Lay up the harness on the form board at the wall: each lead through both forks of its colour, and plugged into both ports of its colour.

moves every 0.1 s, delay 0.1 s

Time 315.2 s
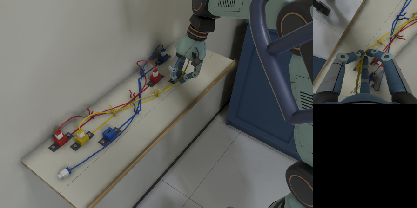C544 R518665445471595489415480549006t500490646i510506647m490506646e572575378

R506514500497506508500t500515492i481489487m518489488
R508518499496508511500t500512493i484490489m515491490
R508519499495509512500t500511494i486491490m513492491
R506519500495509512500t500510494i487492491m512493492
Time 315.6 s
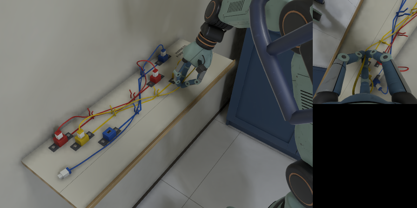C544 R521671445458590488424472559000t500494645i506504645m495503644e573575379

R504516500496507510500t500509495i488493492m511494493
R503511500497504507500t500508496i489493493m510494494
R502505500498502503500m509494494
hold
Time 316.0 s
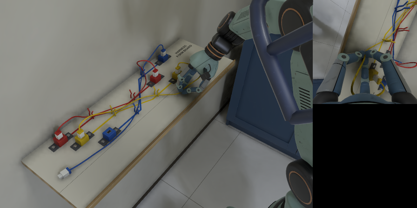C544 R522677445445583487434467567000t500493645i507504645m495504644e574576382

Rt500507496i490494494m508495495
Ri491494494
Rt500506497i491495495m507495496
hold
Ri492495495m507496496
Rt500501498i497498497m502498498
Rt500492501i505503500m493504501
Rt500486501i511506501m487507502
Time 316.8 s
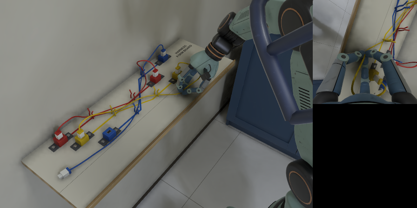C544 R522677445445583487434467567000t500492645i508504645m494504644e574577383

Rt500487501i511507501
Rt500488501i508505501
Rt500490502i504502501
Rt500491503
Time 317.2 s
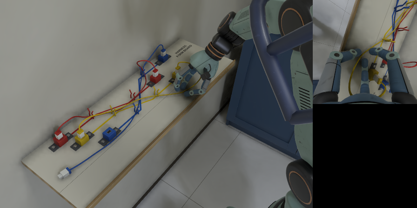C544 R522677445445583487434467567025t500481644i518511646m482510646e574576383

Rt500491503
hold
Rt500491504
R500501499t500490504
R500500499
R499497498
R499492497t500491503
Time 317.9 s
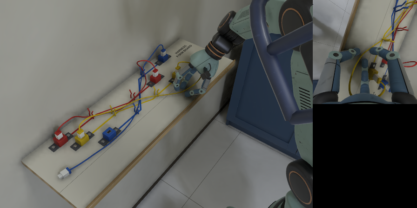C544 R522676445445583487434467567028t500478646i519511647m481511647e574576382

R497485496500501499500
R494479494501503497500t500503500
R491475491502505494500t500507498
R488474487502507491500t500507498
